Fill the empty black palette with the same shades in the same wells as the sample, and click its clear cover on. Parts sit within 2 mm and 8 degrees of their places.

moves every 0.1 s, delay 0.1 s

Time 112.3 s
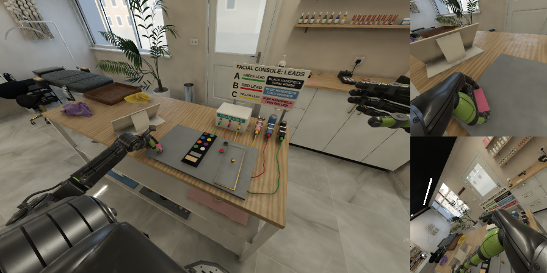C540 R569526304412510547546490588096t515488623i521606624m504606625r487607622l472604602e609596233 L433633385542588522547500412039t516490624i515416625m506456571r490460563l479461557e391597283

L502484498501499500500m500500497r500500497l500500498
L513481495501495500500
L525482492500490500500m500500497r500499497l500499498
L536485490500487500500
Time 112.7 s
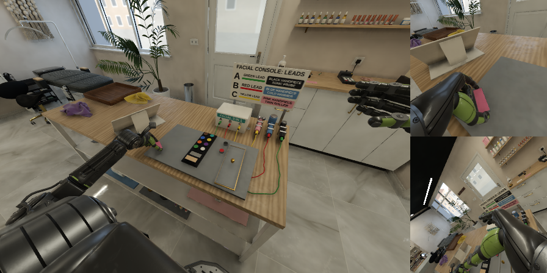C541 R569526304412510547546490588096t515488623i521606624m504606625r487607622l472604602e609596233 L435628384541588524550500413038t515490624i515416625m506456567r490460560l479460554e392597284

L544489488500485500500m500500497r500499498l500499498e523514523
L548493487500484500500e531518526
L548495488500484500500m500499498r499499499e541522527
L548497487500484499500e548523525
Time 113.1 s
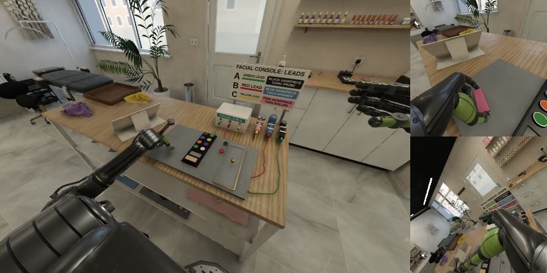C540 R569526304412510547546490588096t515488623i521606624m504606625r487607622l472604602e609596233 L455624380533588533570500429038t515490624i515416625m506456564r490459557l478459552e407606296

L548499486500484500500
L548501486500484500500r500499499l500499499
L547502487499485500500
L537505490499488500500
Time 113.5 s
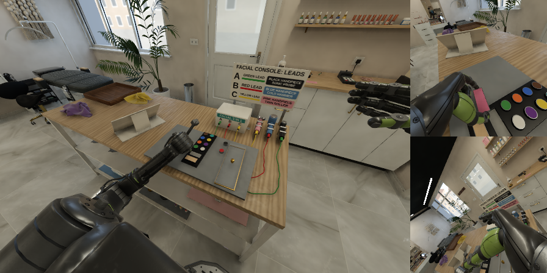C541 R569526304412510547546490588096t515488623i521606624m504606625r487607622l472604602e609596233 L473624375525588540584500446039t515490624i515416625m506455563r490458557l478458551e425614303

L524506493500492500500
L511507496500496500500
L503506498
hold
